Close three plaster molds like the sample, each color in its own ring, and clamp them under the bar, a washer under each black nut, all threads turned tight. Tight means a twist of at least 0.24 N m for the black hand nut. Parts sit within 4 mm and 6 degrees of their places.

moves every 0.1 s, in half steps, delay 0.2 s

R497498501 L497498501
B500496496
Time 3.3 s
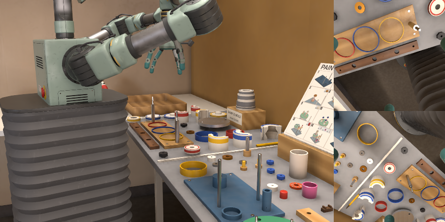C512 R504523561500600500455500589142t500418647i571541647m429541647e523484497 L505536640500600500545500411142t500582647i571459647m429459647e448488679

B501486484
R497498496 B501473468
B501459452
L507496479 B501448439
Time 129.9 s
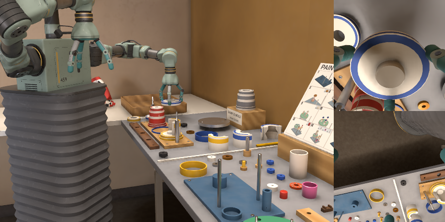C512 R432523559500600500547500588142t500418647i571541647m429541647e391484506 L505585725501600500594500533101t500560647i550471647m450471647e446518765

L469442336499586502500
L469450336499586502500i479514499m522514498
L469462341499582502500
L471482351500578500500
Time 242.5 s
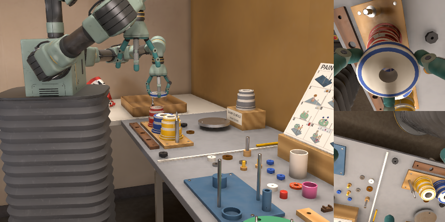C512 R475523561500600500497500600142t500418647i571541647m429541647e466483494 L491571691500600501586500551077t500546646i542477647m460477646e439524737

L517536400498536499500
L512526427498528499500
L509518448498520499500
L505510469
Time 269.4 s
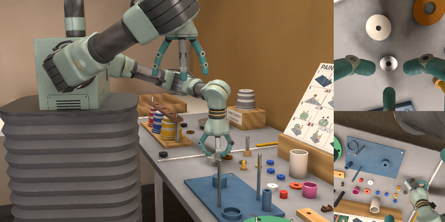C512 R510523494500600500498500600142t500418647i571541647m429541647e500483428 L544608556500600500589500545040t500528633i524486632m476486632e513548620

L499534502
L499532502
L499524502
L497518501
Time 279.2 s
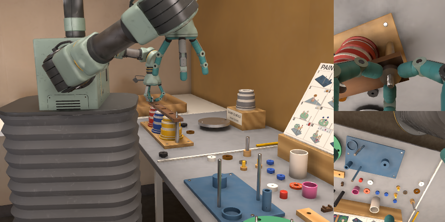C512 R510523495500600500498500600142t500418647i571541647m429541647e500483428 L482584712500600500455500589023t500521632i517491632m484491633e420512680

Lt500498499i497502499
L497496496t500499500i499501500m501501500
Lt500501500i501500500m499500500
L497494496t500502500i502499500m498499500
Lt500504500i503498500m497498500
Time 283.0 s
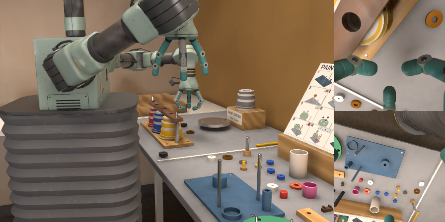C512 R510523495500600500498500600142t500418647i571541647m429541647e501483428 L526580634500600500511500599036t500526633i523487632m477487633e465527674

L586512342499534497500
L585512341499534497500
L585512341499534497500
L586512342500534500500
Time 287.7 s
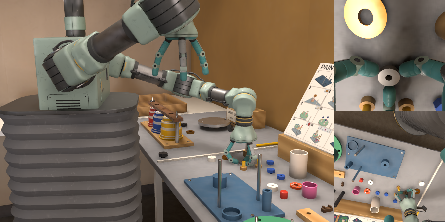C512 R510523494500600500498500600142t500418647i571541647m429541647e501483428 L569616561500600500562500579030t500522632i520489632m480488632e517548608

Lt500497501
Lt500501500i500500501m500500501
Lt500499499i497501498m502501498
L497500501t500498498i496502497m504502497
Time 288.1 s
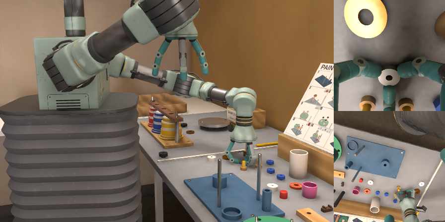C512 R510523494500600500498500600142t500418647i571541647m429541647e501483428 L569616561500600500562500579024t500520633i517490633m483490633e517548608

L497498501
Lt500497499i495503498m505503498
hold
Li496502498
Lm504502498
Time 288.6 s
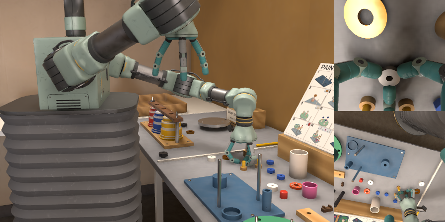C512 R510523494500600500498500600142t500418647i571541647m429541647e501483428 L569616561500600500562500579023t500520632i517491632m483491632e517548608

hold
L496496503
L496486503
L496472503
L496450503
L495428504
L488410510
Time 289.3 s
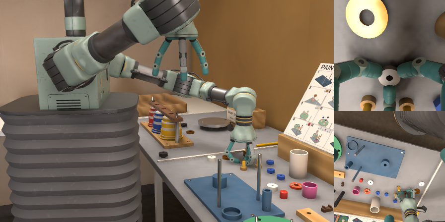C512 R510523494500600500498500600142t500418647i571541647m429541647e501483428 L569615561500600500562500579023t500520632i517491632m483491632e517547608

L478398520500502500500
L459394535500504500500
L441394555500506500500
L419402575500508500500
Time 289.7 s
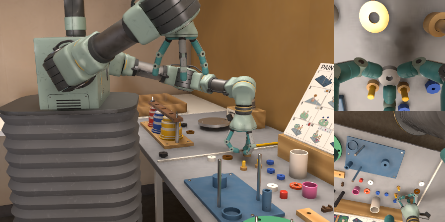C512 R510523494500600500498500600142t500418647i571541647m429541647e501483428 L568604562500600500562500579023t500520632i517491632m483491632e518541612

L404414592500508500500
L388428604499510502500
L379440612499510502500
L374450618501510503500
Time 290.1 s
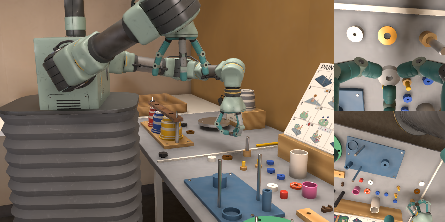C512 R510523494500600500498500600142t500418647i571541647m429541647e501483428 L558589571501600500564499577023t500520632i517491632m483491632e515532627

L371456619501510503500
L370458621501512503500
L371460619500512500500
L375462615500510500500
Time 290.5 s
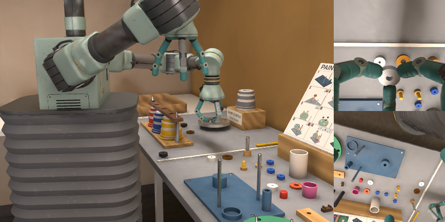C512 R510523494500600500498500600142t500418647i571541647m429541647e501483428 L541581588501600500568500573023t500520632i517491632m483491632e503528647

L385464606500510500500
L400470590501508503500
L418474574501508503500
L438480553
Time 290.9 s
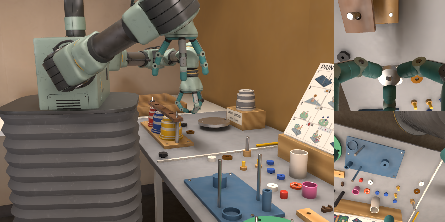C512 R510523494500600500498500600142t500418647i571541647m429541647e501483428 L523575605501600500572499569023t500520632i517491632m483491632e485524664

L455484537
L473490522
hold
hold
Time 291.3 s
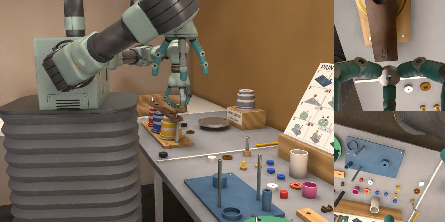C512 R510523495500600500498500600142t500418647i571541647m429541647e501483428 L512572615500600500574500567023t500520632i517491632m483491632e472521672

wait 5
L497498496
hold
hold
hold
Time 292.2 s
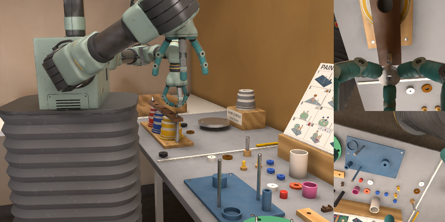C512 R510523495500600500498500600142t500418647i571541647m429541647e501483428 L510572616500600500574500567023t500520632i517491632m483491632e469521673

L499496497
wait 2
L496506503
L497516505
L495524509
L495524509
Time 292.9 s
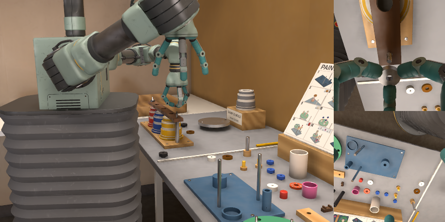C512 R510523494500600500498500600142t500418647i571541647m429541647e501483428 L511572616500600500574500567023t500520632i517491632m483491632e470521673

L496522507
L496516503
L497514501
L498510499
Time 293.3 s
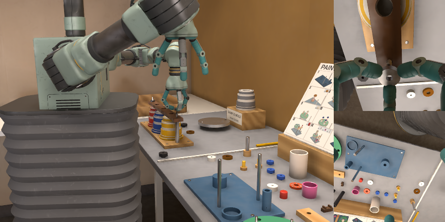C512 R510523495500600500498500600142t500418647i571541647m429541647e501483428 L510576618500600500574500567023t500520632i517491632m483491632e468522674

hold
L498502499
Li496503498
hold
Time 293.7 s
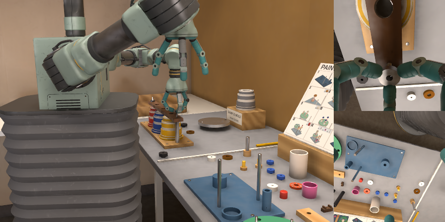C512 R510523494500600500498500600142t500418647i571541647m429541647e501483428 L510578618500600500574500567023t500520632i517491632m483491632e468523674

hold
L496506498
L498514499
L498522499500502500500
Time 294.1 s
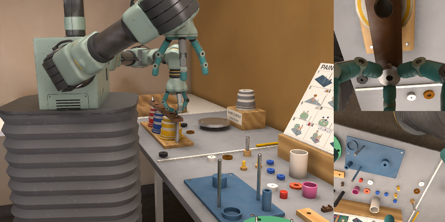C512 R510523495500600500498500600142t500418647i571541647m429541647e501483428 L510578618500600500574500567023t500520632i517491632m483491632e468523674

L498526499
L498524499
L498520499
hold
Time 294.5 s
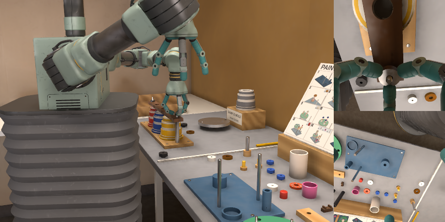C512 R510523494500600500498500600142t500418647i571541647m429541647e501483428 L510582618500600500575500566023t500520632i517491632m483491632e467525674

hold
hold
hold
Lt500498499i497502499m503502499
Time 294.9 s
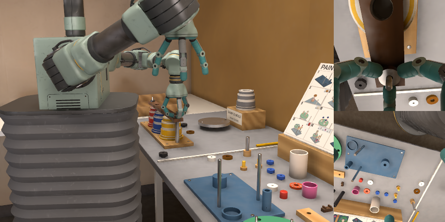C512 R510523494500600500498500600142t500418647i571541647m429541647e501483428 L510584618500600500575500566023t500520632i517491632m483491632e467526674

L498496499t500499500i499501500m501501500
Lt500501500i501500500m499500500
L496494498t500502500i502499500m498499500
Lt500504499i503498499m497498499
L497492496t500504500i504498500m496498500
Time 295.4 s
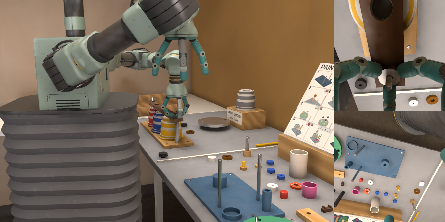C512 R510523494500600500498500600142t500418647i571541647m429541647e501483428 L510584618500600500575500566025t500521633i518491633m482490633e467526674

L499490497t500504500i504497500m496497500
L499484497
L498470499
L498458499i501499500
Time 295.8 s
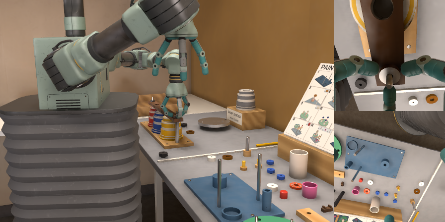C512 R510523495500600500498500600142t500418647i571541647m429541647e501483428 L510583618500600500575500566034t500526632i522488633m478488632e467526674

L496446498
L496440498
L496448498
L498460499
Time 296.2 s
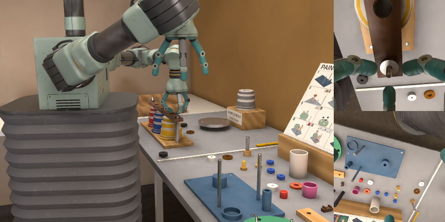C512 R510523495500600500498500600142t500418647i571541647m429541647e501483428 L510578618500600500575500566037t500527632i523487633m477487632e468524674

L498474499
L498486499
hold
hold
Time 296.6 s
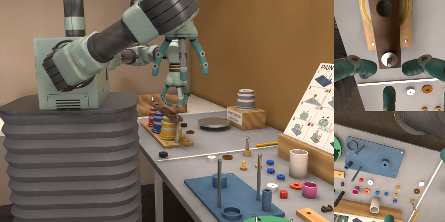C512 R510523494500600500498500600142t500418647i571541647m429541647e501483428 L510572618500600500575500566037t500527632i523487633m477487632e468521674

hold
Lt500502502i502499502m498499502
Lt500514510i512493510m488493510
Lt500529515i529483516m470483516
Lt500546512i539477512m461478512
Lt500536505i534480504m465480504
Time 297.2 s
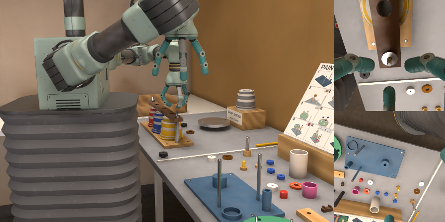C512 R510523494500600500498500600142t500418647i571541647m429541647e501483428 L510572618500600500575500566053t500535639i530483640m470483639e468521674

Lt500524499i521487498m479488498
Lt500511498
hold
hold
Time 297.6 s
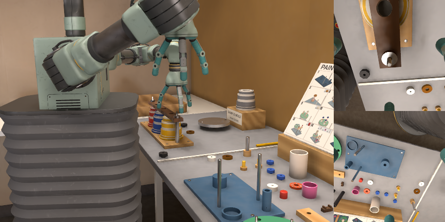C512 R510523494500600500498500600142t500418647i571541647m429541647e501483428 L510572618500600500575500566142t500578648i569460648m431460647e468521674

L501496519500492500500t500489500i493504500m507504500
L504496543500482500500t500487500i490506500m510506500
L510494583500468500500t500489499i491506499m510505499
L514494614501456498500t500493499i492505499m509505499
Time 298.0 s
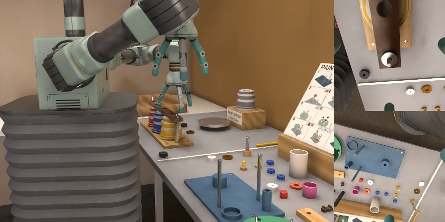C512 R510523494500600500498500600142t500418647i571541647m429541647e501483428 L510572619500600500574500567136t500575648i566461647m434462647e468521674

L519492644501444498500t500495500i491505500m510506500
L522492663501436498500t500495500i490506500m511506500
L524492676500432500500t500495500i490506500m511506500
L524492680500430500500t500493500i490506500m510506500
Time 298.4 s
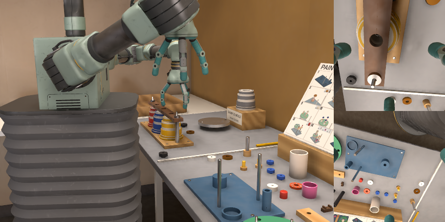C512 R510523495500600500498500600142t500418647i571541647m429541647e501483428 L513571635500600500558500582111t500565647i555468647m446469647e459520677

L524496680502430501500t500492500i490506500m510506500
L523500678503430499500t500492500i490506500m510506500
L523514671503434499500t500492500i490506500m510506500
L519530660503438499500t500491500i490506500m510506500
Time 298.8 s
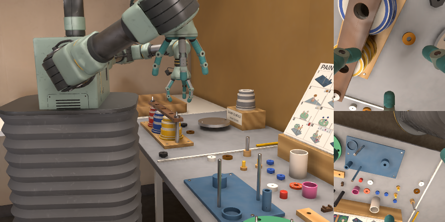C512 R510523495500600500498500600142t500418647i571541647m429541647e501483428 L517571662500600499525501597086t500556647i542476647m459476647e450519679

L517554638503446499500t500491500i490506500m509505500
L515574617503454499500t500489500i495502500m504503500
L512592588503466499500t500488500i496502500m503502500
L508602561503476499500t500488500
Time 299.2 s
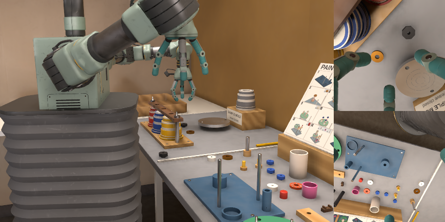C512 R510523495500600500498500600142t500418647i571541647m429541647e501483428 L521575685500600499494501600061t500545647i531482647m470483647e450520679

L504600536503484499500t500498499i494504499m506503499
L501592519t500497500i499501500m501500500
L499572506t500498500
L499554502
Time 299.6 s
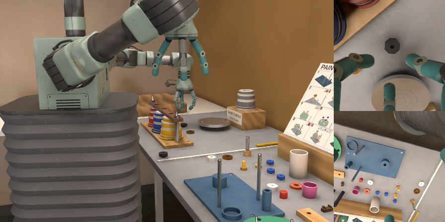C512 R510523495500600500498500600142t500418647i571541647m429541647e501483428 L522590695500600500481500598048t500535646i527485646m474485646e453524678

L497532501
hold
hold
hold
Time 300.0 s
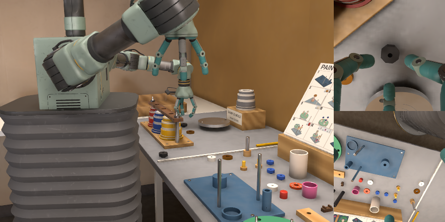C512 R510523495500600500498500600142t500418647i571541647m429541647e500483427 L522599696500600500479500598048t500532647i527484647m473484646e455527678

hold
hold
hold
L497496496
L498496495
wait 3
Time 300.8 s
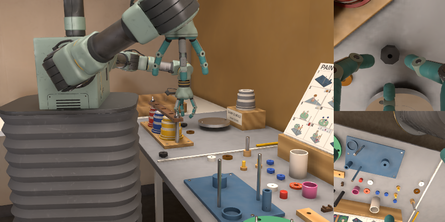C512 R510523495500600500498500600142t500418647i571541647m429541647e501483428 L522600696500600500480500598048t500532647i528484647m473484646e455527678

hold
L495514502
L493534505
L493548505
L495550502
